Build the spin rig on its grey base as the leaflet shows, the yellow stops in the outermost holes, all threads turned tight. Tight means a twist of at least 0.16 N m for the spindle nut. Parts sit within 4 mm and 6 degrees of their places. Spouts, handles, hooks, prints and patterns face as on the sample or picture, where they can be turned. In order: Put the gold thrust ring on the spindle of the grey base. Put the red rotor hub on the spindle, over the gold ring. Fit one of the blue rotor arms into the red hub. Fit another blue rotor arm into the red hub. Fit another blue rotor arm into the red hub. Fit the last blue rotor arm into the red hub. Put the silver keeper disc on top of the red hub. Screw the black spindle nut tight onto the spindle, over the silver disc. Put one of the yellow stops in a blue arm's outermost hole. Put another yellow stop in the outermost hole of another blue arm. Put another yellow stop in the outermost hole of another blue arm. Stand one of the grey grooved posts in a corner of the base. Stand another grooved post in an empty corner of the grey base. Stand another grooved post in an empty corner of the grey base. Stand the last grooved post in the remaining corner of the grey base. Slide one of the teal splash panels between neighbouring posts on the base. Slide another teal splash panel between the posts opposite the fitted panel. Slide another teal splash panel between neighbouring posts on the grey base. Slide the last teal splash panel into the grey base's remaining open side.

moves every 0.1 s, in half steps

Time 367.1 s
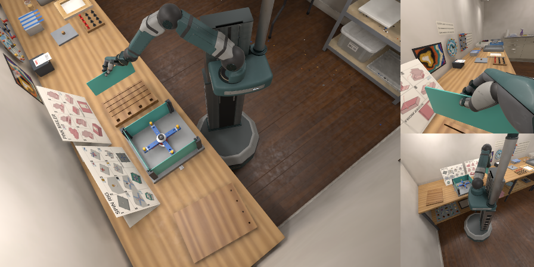C565 R347765472443570457439500579000t515541624i523553626m505553625e460670463

B472499539
R500498500 B465499546
R500498500 B459498554
B455498563
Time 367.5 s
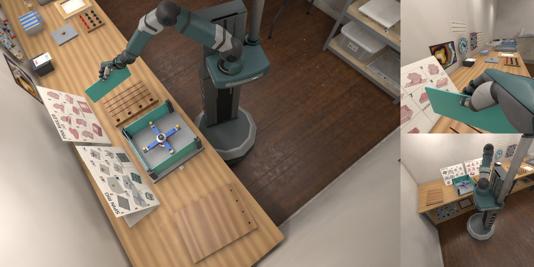C565 R345764461450570449428500570000t515541624i523553626m505553625e457670468

B451497568
R499500498 B448497573
B445496577
R500500500500500500500 B443496579
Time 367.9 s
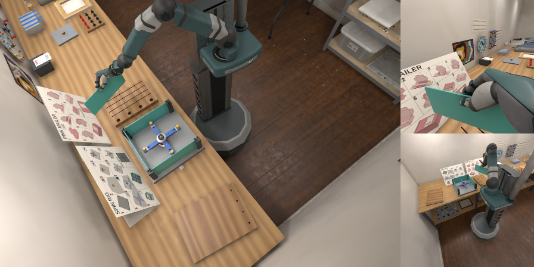C565 R344764443463570439415500552000t515541624i523553626m505553625e452670476

B443496580
B444496578
R499500498 B446496576
B448496572
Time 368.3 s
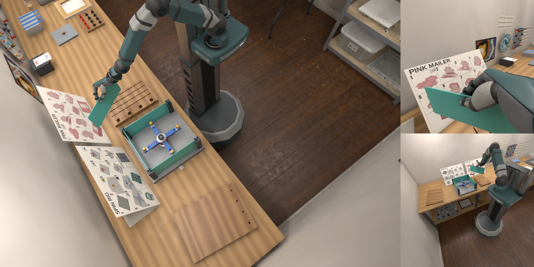C565 R348764425478570432405500530000t515541624i523553626m505553625e445670482

Rt502520492m500493497 B451496568
R500500500 B456497561
B462497552
B467498545
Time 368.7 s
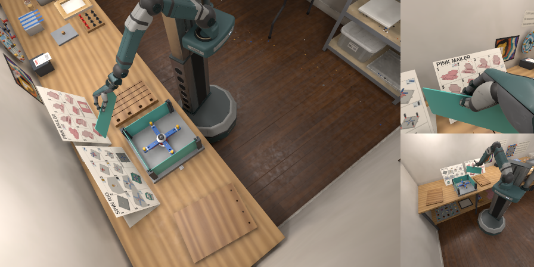C565 R354765411492570429401500512000t514541624i523553626m505554625e438670486

R500498500 B473498536
B480499526
B488499517
R501500502 B495499508
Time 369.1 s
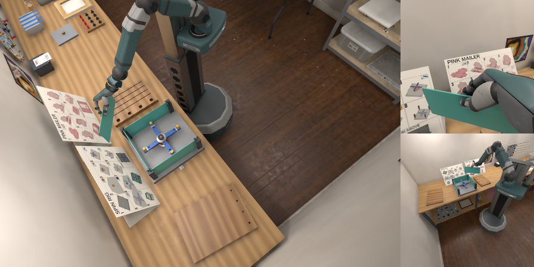C565 R356765406498570429400500503000t514541624i523553626m506554625e434670487

hold
hold
hold
hold
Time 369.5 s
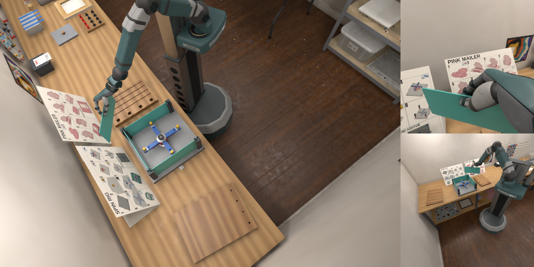C565 R356765406498570429400500503000t514541624i523553626m506554625e434670487

hold
hold
hold
hold
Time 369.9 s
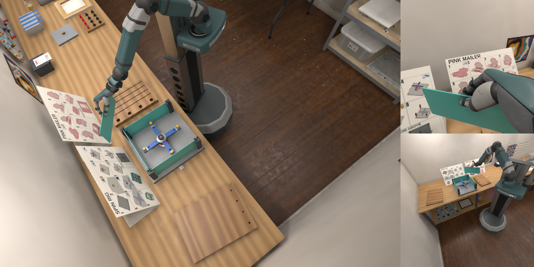C565 R357765405498570429400500503000t514541624i523553626m506554625e434670487

R502480501 B500500500
R513460501
R543450499500494500500
R578456498501490502500
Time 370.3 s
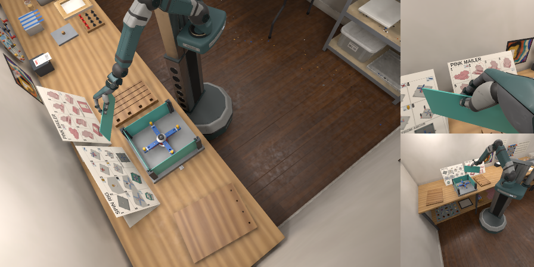C565 R359759405499570428400500502000t514541624i523553626m506554625e438664489

R601474498501486502500m500492495
R615492496501484502500
R619500495501482502500
R621500494502482501500
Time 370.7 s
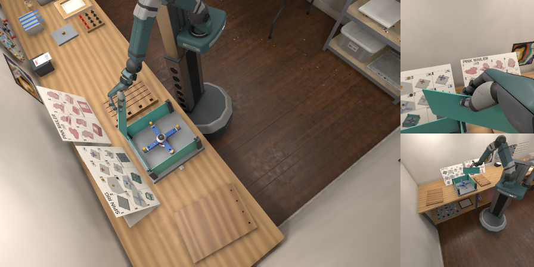C565 R381755405504570429400498492000t514541624i523553626m506554625e449656492

R623500494502480501500
R625500493501480502500
R622500492501478502500
R622500492501478502500
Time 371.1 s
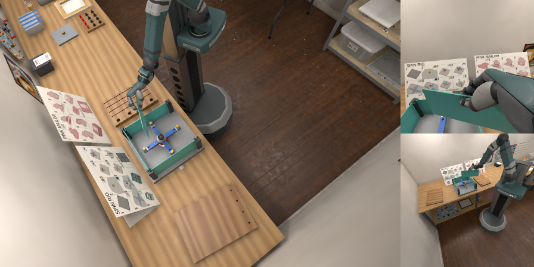C565 R410754405514571431403496476000t514541624i523553626m506554625e459650495

R624502491501478502500
R625502493501476502500
R625500493501476502500
R624500491500474500500
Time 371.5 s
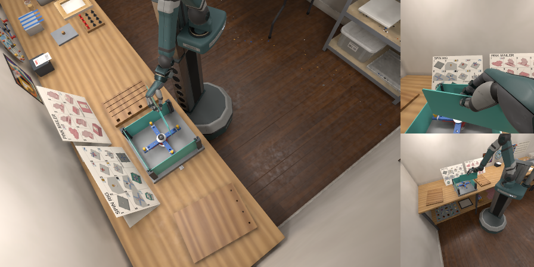C565 R433755405523571434408494461000t514541624i523553626m506554625e468647496

R622502492500474500500
R610506493499476502500
R578520496498482501500
R543532497500490500500
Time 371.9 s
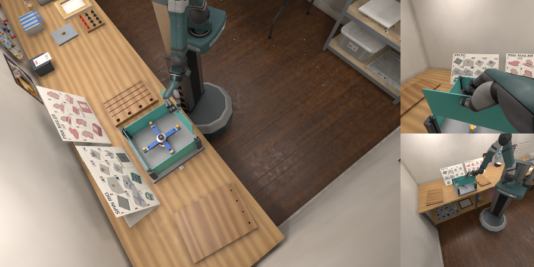C565 R456756404533571438416492446000t514541624i523553626m506554625e474647495

R518524497
hold
hold
R502500499
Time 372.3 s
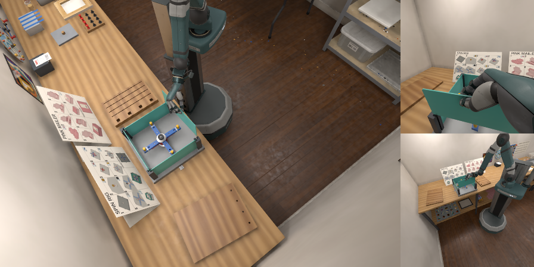C565 R460760404535571439418493444000t514541624i523553626m506554625e474648492

R499500498499500498500t504520491
R498502499500504494500
R496502499501506489500
R494504500503508489500
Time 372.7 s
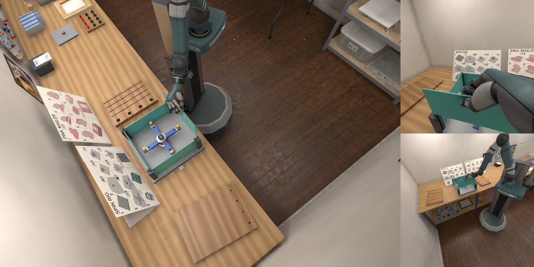C565 R459760404536570439416496446000t514541624i523553626m506554625e473648492

R493504498503508489500
R496502499
R498504501
R501512502
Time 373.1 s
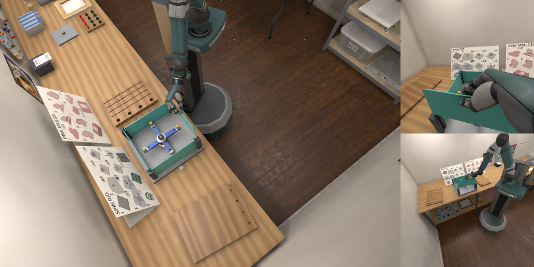C565 R459761403538569438414501449000t514541624i523553626m506554625e473648492

R500518500
R500520500
R500522500
R501530502498500501500
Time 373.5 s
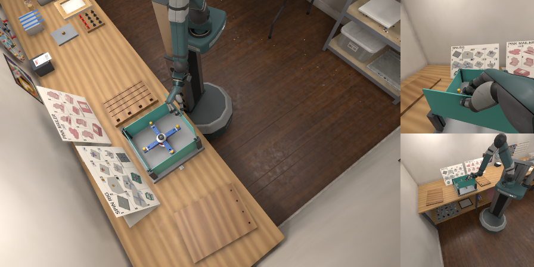C565 R459765403538569438414501449000t514541624i523553626m506554625e472651488

R502538501494500500500
R504546501492500500500
R506554500494500502500
R504558501496500501500
